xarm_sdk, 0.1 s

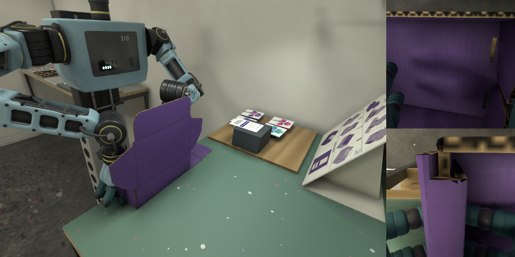R 412 -218 -9, -1 -1 -100, -2 100 -1, 4, tips 19 -11 106, 19 9 105, -19 9 105, -19 -11 107. L 412 -53 36, 0 -21 -98, -2 98 -21, 109, tips 19 62 133, 19 -63 132, -19 -61 132, -19 63 132. Base. Camera 803 -405 416, -55 70 -45, 77 63 3
right.set_servo_cartesian([412.3, -218.0, -8.7, -179.5, -0.4, -178.6])
right.set_gripper_position(28)
right.move_thumb(18.5, -10.9, 106.1)
right.move_index(18.6, 9.0, 105.3)
right.move_middle(-18.6, 8.7, 105.0)
right.move_ring(-18.6, -11.0, 106.6)
left.set_servo_cartesian([412.0, -53.1, 36.1, -168.1, -0.1, -179.1])
left.set_gripper_position(831)
left.move_thumb(18.6, 62.3, 132.7)
left.move_index(18.6, -63.1, 132.4)
left.move_middle(-18.6, -61.3, 132.4)
left.move_ring(-18.6, 63.4, 131.9)
base.move(0.0, 0.0, 0.0)

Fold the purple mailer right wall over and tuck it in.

right.set_servo_cartesian([412.1, -218.9, -15.3, -179.4, -0.8, -178.6])
right.set_gripper_position(0)
right.move_thumb(18.5, -5.9, 102.8)
right.move_index(18.6, -0.4, 97.9)
right.move_middle(-18.6, 0.6, 98.6)
right.move_ring(-18.6, 0.3, 97.3)
left.set_servo_cartesian([412.6, -53.4, 35.6, -168.2, -0.2, -179.1])
left.set_gripper_position(850)
left.move_thumb(18.6, 65.9, 131.4)
left.move_index(18.6, -65.9, 131.3)
left.move_middle(-18.6, -65.9, 131.1)
left.move_ring(-18.6, 65.5, 131.0)
